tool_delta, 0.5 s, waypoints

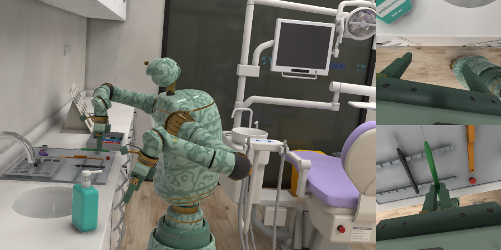R -365 511 1850, 0 100 0, -8 0 100, 9. L -148 519 1343, -34 94 5, 13 0 99, 110. Base. Camera 600, 2 19 98, 100 -9 0

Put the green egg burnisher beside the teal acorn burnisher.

R491699500499499499491 L500500500500500500500 B500500500
